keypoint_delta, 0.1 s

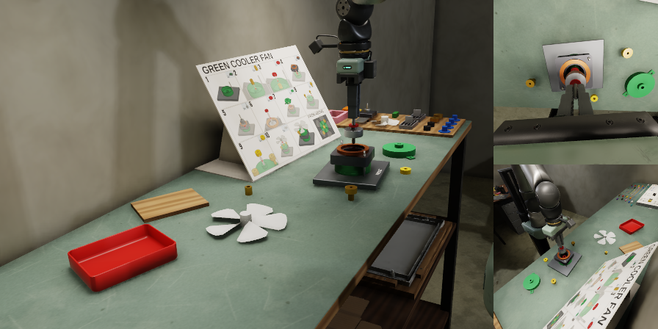R 221 253 1044, 0 100 0, 43 0 90, 7. Base. Camera 404, -2 33 95, 100 7 0

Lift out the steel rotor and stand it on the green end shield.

R515492515503500505497500493 B500500500
